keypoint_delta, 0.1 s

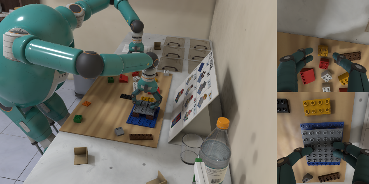R 63 691 998, -2 100 1, 98 2 -22, 48, tips 0 -34 131, 12 31 131, -12 31 131. L 14 685 1427, 0 100 1, 99 0 -11, 51, tips 0 35 146, 12 -34 146, -12 -34 146. Base. Camera 739, 2 52 85, 100 -4 0

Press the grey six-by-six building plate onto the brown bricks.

R500503501515500497486500503t500507498i500495498m500495498 L500500500504500499495500500t500500500i500500500m500500500 B500500500
